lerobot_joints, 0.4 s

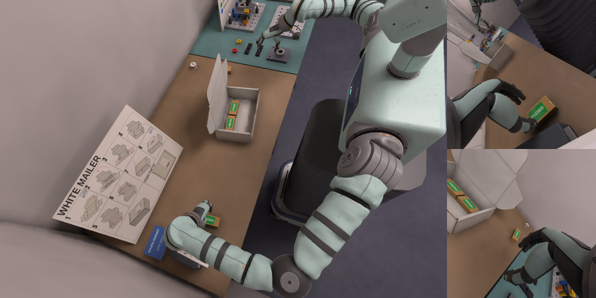R joints 12 66 -4 133 79 -91 62, 409 -304 162, 5 1 -100, 98 17 5, 51, tips 13 8 104, 17 71 105, 3 71 105. L joints 28 72 -25 80 136 -98 -54, 424 433 75, -1 10 -99, -7 99 10, 41, tips 13 -13 104, 18 -66 106, 3 -66 105. Torso joints 306. Base. Camera 228 515 896, 25 -38 -89, -93 -34 -12
{"right_j1.pos": 12.0, "right_j2.pos": 66.4, "right_j3.pos": -3.6, "right_j4.pos": 132.8, "right_j5.pos": 79.2, "right_j6.pos": -90.5, "right_j7.pos": 62.2, "right_grip.pos": 63, "right_thumb_x.pos": 12.8, "right_thumb_y.pos": 7.5, "right_thumb_z.pos": 104.3, "right_index_x.pos": 17.5, "right_index_y.pos": 70.9, "right_index_z.pos": 105.3, "right_middle_x.pos": 3.4, "right_middle_y.pos": 70.7, "right_middle_z.pos": 105.4, "left_j1.pos": 28.0, "left_j2.pos": 72.3, "left_j3.pos": -25.1, "left_j4.pos": 80.0, "left_j5.pos": 136.4, "left_j6.pos": -97.8, "left_j7.pos": -53.6, "left_grip.pos": 50, "left_thumb_x.pos": 12.6, "left_thumb_y.pos": -12.9, "left_thumb_z.pos": 104.5, "left_index_x.pos": 18.1, "left_index_y.pos": -66.2, "left_index_z.pos": 105.7, "left_middle_x.pos": 2.9, "left_middle_y.pos": -66.2, "left_middle_z.pos": 105.4, "t1.pos": 306.0, "forward.pos": 0.0, "left.pos": 0.0, "turn_left.pos": 0.0}

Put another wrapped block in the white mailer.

{"right_j1.pos": 12.0, "right_j2.pos": 66.4, "right_j3.pos": -3.5, "right_j4.pos": 132.8, "right_j5.pos": 79.2, "right_j6.pos": -90.5, "right_j7.pos": 62.2, "right_grip.pos": 63, "right_thumb_x.pos": 12.6, "right_thumb_y.pos": 8.1, "right_thumb_z.pos": 104.4, "right_index_x.pos": 17.5, "right_index_y.pos": 71.3, "right_index_z.pos": 105.4, "right_middle_x.pos": 3.4, "right_middle_y.pos": 70.9, "right_middle_z.pos": 105.4, "left_j1.pos": 26.3, "left_j2.pos": 67.7, "left_j3.pos": -25.9, "left_j4.pos": 76.5, "left_j5.pos": 131.5, "left_j6.pos": -95.3, "left_j7.pos": -58.0, "left_grip.pos": 52, "left_thumb_x.pos": 12.7, "left_thumb_y.pos": -12.3, "left_thumb_z.pos": 104.5, "left_index_x.pos": 18.1, "left_index_y.pos": -66.7, "left_index_z.pos": 105.7, "left_middle_x.pos": 3.0, "left_middle_y.pos": -66.5, "left_middle_z.pos": 105.4, "t1.pos": 306.0, "forward.pos": 0.0, "left.pos": 0.0, "turn_left.pos": 0.0}
